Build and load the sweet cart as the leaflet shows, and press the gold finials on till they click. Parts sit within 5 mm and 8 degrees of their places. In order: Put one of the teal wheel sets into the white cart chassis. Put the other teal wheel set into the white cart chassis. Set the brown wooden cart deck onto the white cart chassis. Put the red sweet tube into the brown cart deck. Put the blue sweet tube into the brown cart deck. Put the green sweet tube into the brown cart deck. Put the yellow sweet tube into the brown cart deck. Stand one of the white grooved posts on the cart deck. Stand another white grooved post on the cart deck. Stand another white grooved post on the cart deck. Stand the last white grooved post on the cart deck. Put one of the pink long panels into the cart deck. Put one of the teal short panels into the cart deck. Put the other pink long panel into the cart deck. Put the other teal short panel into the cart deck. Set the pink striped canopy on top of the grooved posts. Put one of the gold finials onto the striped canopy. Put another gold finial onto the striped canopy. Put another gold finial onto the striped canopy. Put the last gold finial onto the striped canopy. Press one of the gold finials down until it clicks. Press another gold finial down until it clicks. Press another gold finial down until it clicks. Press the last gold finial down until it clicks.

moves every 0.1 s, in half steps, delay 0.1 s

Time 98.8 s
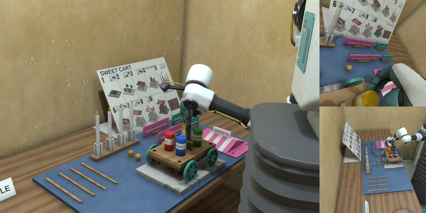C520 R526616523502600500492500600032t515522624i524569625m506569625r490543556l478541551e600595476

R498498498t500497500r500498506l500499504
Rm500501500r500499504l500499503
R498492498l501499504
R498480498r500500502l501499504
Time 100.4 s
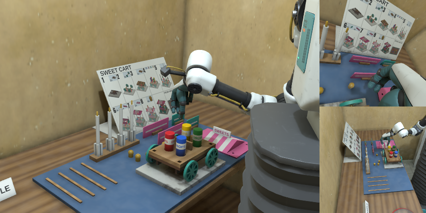C520 R518607532495600499472500596040t515520624i524574625m506574625r490540566l478539560e601589494

R446518563496474511500
R437530568496468513500
R430546571494464513500
R426558570494462513500
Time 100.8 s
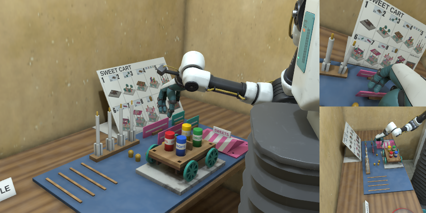C520 R507612545489599493454501589040t515520625i524574625m506574625r490540566l478539560e602581508

R425564566491462515500
R422568559491462515500
R422558549492464513500
R422540538492468511500
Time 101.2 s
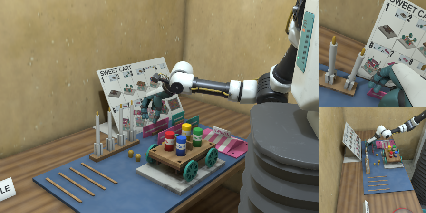C520 R492625558484597483433502574040t515520625i524574625m506574625r490540566l478539560e592579512

R436518527494476509500
R466504510
R492500499502496502500
hold
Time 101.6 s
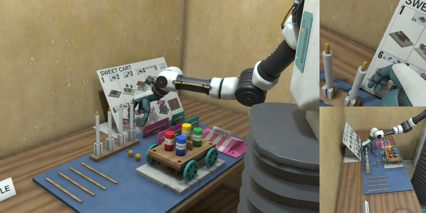C520 R481629562482596477423501564040t515520625i524574625m506574625r490540566l478539560e576576512

hold
hold
hold
hold
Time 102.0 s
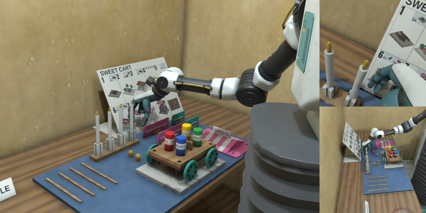C520 R482629562481596478423500564040t515520625i524574625m506574625r490540566l478539560e576576511

R501496496
hold
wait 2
R489516480
R478536465t500504500i500495500m500496500
